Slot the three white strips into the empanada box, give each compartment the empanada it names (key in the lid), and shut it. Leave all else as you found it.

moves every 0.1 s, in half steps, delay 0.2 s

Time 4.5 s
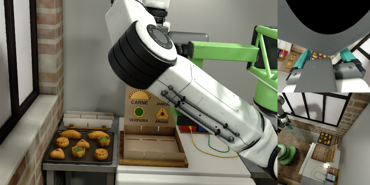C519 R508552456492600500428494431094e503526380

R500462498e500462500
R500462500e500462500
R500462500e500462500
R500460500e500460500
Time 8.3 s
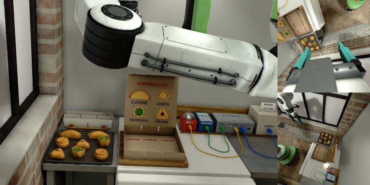C519 R492553471504599512495512401094e489524386

R544616562506470493500e507610546
R572606574508488500500e514606558
R590592578509498504500e521598564
R599582574514500503500e530594563
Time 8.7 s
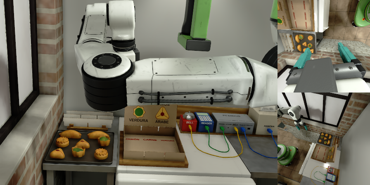C519 R496580483508598517528514405094e488547394

R604572567514500501500e535590556
R604562561514500501500e540582553
R601552552515500499500e542574546
R595542543515500497500e543568538
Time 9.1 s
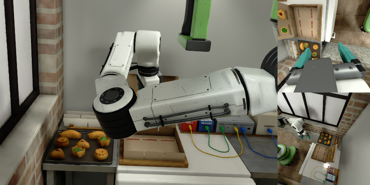C519 R517598499506596525529523407094e494568408

R587534535513500497500e542560531
R578528529511498498500e539550527
R567520522509498498500e532540521
R552514517509500496500e526532514
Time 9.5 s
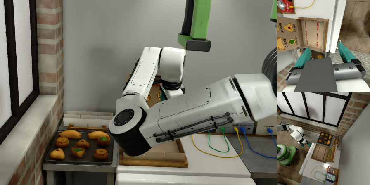C519 R537609509508593535530531410094e503582416

R536510512507500497500e519522508
R523506505e513512507
R512502502
hold
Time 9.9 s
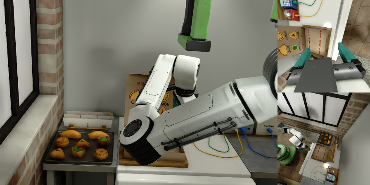C519 R549612513509591541532536412094e509589420

hold
hold
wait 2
B501500501
B504501502
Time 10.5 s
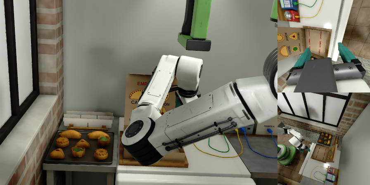C519 R550613513509591541531536412094e510590421

B508502503
R500500500 B512503505
B516504507
B520505508
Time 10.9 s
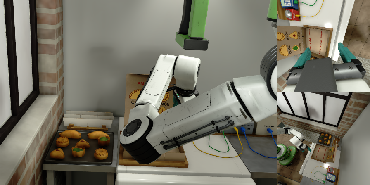C519 R548613516509591541532536413094e509590422

B523506509
B526507510
B528507512
B531508513
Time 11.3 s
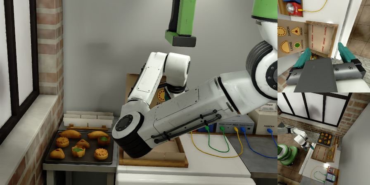C519 R540613524507591541534536413094e504590429

B534509514
B535509515
B537509515
B538510516
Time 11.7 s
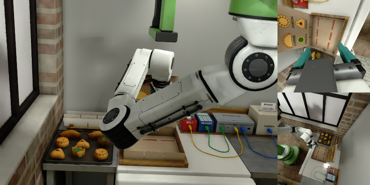C519 R526613536506591541538536415094e494590439

B539510516
B540510516
B540510517
B539510517
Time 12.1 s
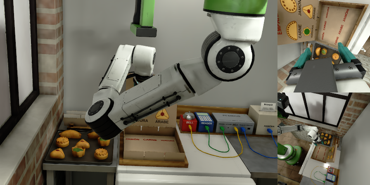C519 R510613549504591542542536417094e483590451

B539510516
B538510515
B536510515
B534509514
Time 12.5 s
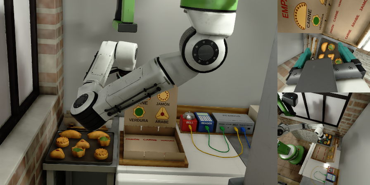C519 R492613563502591542546536419094e470590463

B532508513
B530508513
B528507512
B525506510
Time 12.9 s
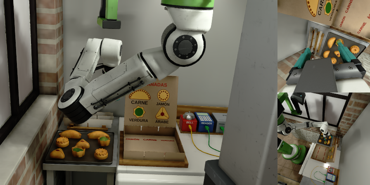C519 R476613573500591542550536421094e458590473

B521505509
B517504507
B514504506
B511503504
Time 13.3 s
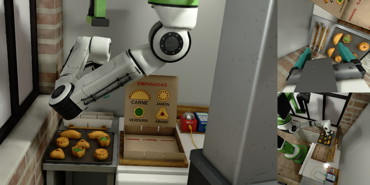C519 R465613580498591542552536423094e450590480

B507501503
hold
hold
hold
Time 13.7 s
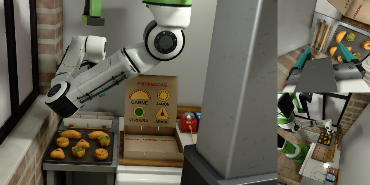C519 R460613582498591542553536424094e446590482

hold
R499514514494508501460
R496530530488516499460
R492550547480524500460
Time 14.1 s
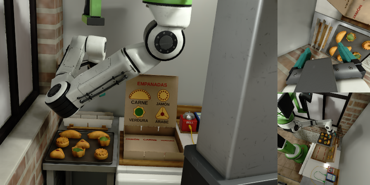C519 R460613583498591541553536423094e446590482

R488562559475530503500
R488570569472536506500
R485574572470538508460
R485576570471536510460
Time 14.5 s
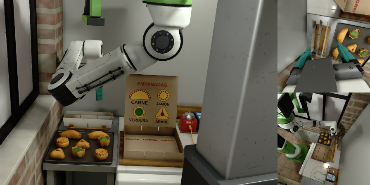C519 R458625594504597525536522409085e444585496

R484576564475534511460
R488578547482526508460
R492576529489516506466
R497562514
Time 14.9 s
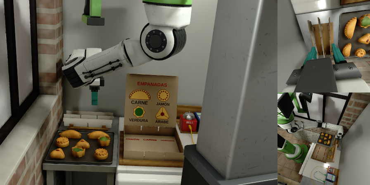C519 R455641608502600504509503401049e450577521

R499542506500502502500
R498520502
R500506500502500502500
hold
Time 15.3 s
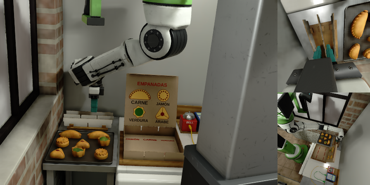C519 R454653611501600500504500400020e457578530

hold
R500512500
R500528500
R500536500
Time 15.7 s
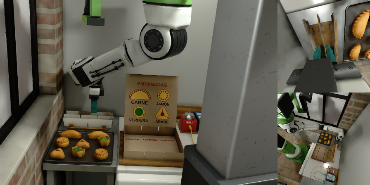C519 R454654611500600500504500400020e457579529

R500536500
R500530500
R498522500500500500500
R498512498
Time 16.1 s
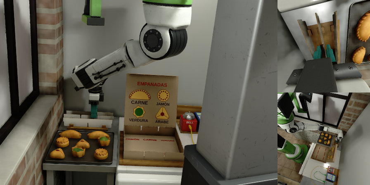C519 R454662611500600500504500400020e460581531

hold
hold
R502498500500500500495
hold
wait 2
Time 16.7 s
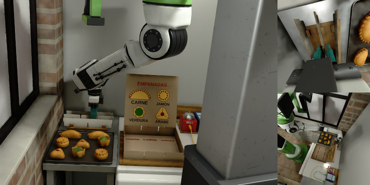C519 R454664611500600500504500400020e461582531

R500500500500500500495
hold
R500500500500500500497
hold
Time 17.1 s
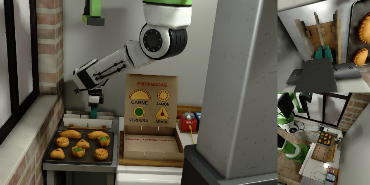C519 R454664611500600500504500400010e462582531

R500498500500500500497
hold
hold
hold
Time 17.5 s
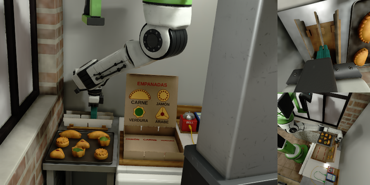C519 R454664611500600500504500400002e462582532

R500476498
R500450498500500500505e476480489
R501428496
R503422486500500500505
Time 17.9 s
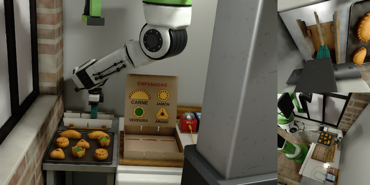C519 R454660611500600500504500400002e461581531

R513444456
R522472423
R532492398e463534402
R538500385498500498500e471536396
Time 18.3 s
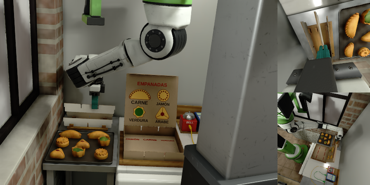C519 R456647604499600501504501400002e453578524

R551502386e482536400
R563504395
R580504411
R595502426
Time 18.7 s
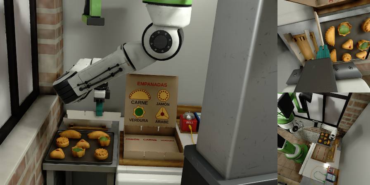C519 R465646581500600501504501400002e447586502

R610502443
R617502459
R620502466
R621500470e524516534
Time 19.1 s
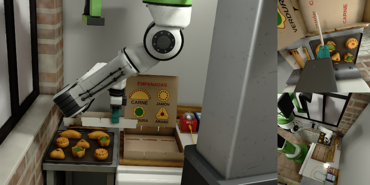C519 R487647566500600501504501400002e450593491

R621500470e521506547
R616500471e521502556
R608502474e527504557
R594504479e533512548
